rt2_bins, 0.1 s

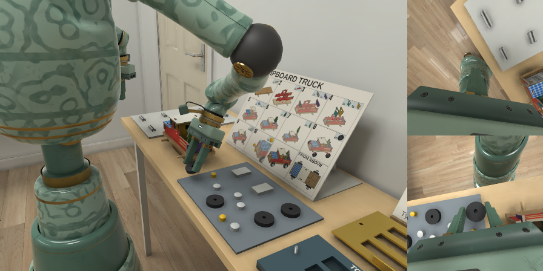R 232 -259 53, -44 13 -89, 35 94 -3, 43. L 333 191 145, 0 2 -100, 34 -94 -2, 0. Base. Camera -312 -755 450, 71 59 -39, 64 -77 0

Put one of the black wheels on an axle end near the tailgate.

0 124 138 127 118 102 129 177 128 128 128 128 128 128 254 128 128 128
